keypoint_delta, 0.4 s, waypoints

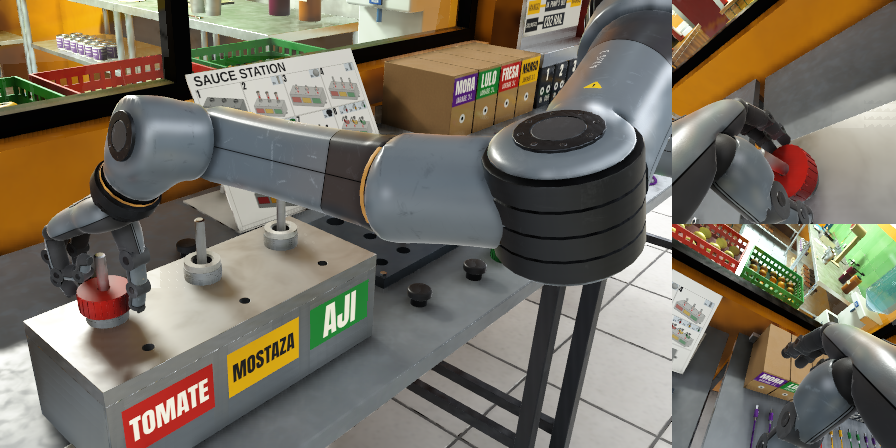R 348 76 1351, 0 100 -1, -49 1 87, 96, tips 17 -13 122, 29 106 123, 6 107 125, -18 107 121. L -241 385 633, 0 100 1, 90 1 -43, 66, tips 17 -5 124, 27 -88 125, 6 -88 124, -13 -40 66. Base. Camera 543, 1 43 90, 100 -3 0

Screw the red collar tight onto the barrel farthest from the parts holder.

R499501500501500502499500500r500500500 L501501502502500569490498427t500501500i500501500m500499500r500499499 B500500500
